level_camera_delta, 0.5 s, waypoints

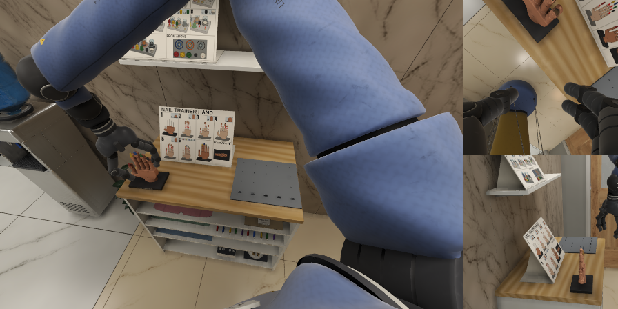R -321 484 436, 22 97 5, 77 -21 61, 71, tips 0 -48 177, 15 46 178, -15 46 178. Head -26 43. Camera 746, 0 69 72, 100 0 0

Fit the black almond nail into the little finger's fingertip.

R500499499500500500501t500500500i500500500m500500500 E501500
